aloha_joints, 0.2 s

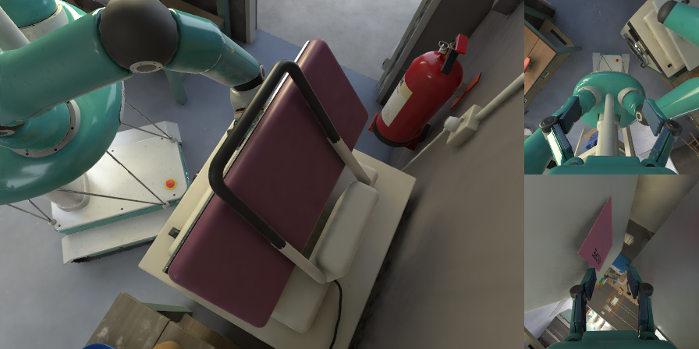R joints 4 51 103 -83 90 38, 456 -417 150, -18 -90 -39, 43 -43 79, 52. L joints -55 20 62 -12 114 52, 305 -4 547, 0 0 -100, 0 -100 0, 96. Torso joints 516. Camera 390 -637 827, 12 35 -93, 96 -28 2
[-0.964, 0.351, 1.090, -0.216, 1.982, 0.904, 1.00, 0.075, 0.892, 1.801, -1.447, 1.564, 0.665, 0.54, 0.516]

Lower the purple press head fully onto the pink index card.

[-0.964, 0.350, 1.090, -0.216, 1.982, 0.904, 1.00, 0.070, 0.891, 1.812, -1.442, 1.565, 0.675, 0.54, 0.516]
